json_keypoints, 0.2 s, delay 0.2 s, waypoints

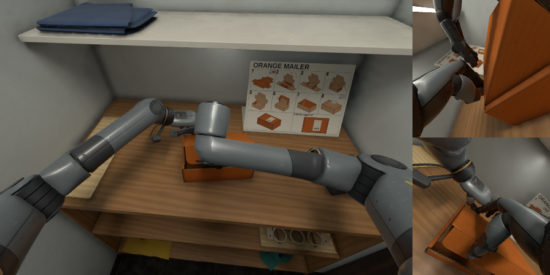R 559 11 141, 5 1 -100, 100 7 5, 96, tips 17 -11 122, 29 103 124, 6 103 124, -18 103 121. L 658 34 80, 26 -31 -92, -14 93 -35, 0, tips 16 -47 120, 24 -52 125, 6 -50 124, -14 -43 57. Base. Head 0 46. Camera 129 0 597, 70 0 -72, 0 -100 0
{"right": {"points": [552.6, 9.8, 261.1, 501.0, 7.0, 138.2, 616.6, 14.6, 144.3], "thumb": [16.9, -11.0, 122.0], "index": [28.7, 102.7, 124.3], "middle": [5.6, 102.8, 124.4], "ring": [-17.6, 103.2, 121.2]}, "left": {"points": [627.3, 71.1, 189.8, 656.9, 43.6, 76.3, 659.6, 25.1, 83.3], "thumb": [15.8, -47.2, 120.0], "index": [24.0, -52.4, 124.8], "middle": [5.6, -50.3, 123.6], "ring": [-13.5, -42.7, 57.0]}, "base": [0.0, 0.0, 0.000], "head": [-0.001, 0.799]}

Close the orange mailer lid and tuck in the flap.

{"right": {"points": [532.8, 8.3, 242.7, 505.2, 6.8, 115.1, 606.0, 13.2, 134.7], "thumb": [17.4, -4.0, 123.0], "index": [28.9, 102.0, 124.3], "middle": [5.6, 102.2, 124.9], "ring": [-18.0, 102.9, 121.2]}, "left": {"points": [626.4, 70.9, 187.3, 655.0, 43.2, 73.7, 657.5, 24.5, 80.6], "thumb": [17.3, -52.5, 118.1], "index": [23.5, -45.8, 122.5], "middle": [5.6, -46.5, 121.8], "ring": [-13.6, -43.8, 54.6]}, "base": [-0.1, 0.0, 0.000], "head": [-0.007, 0.802]}
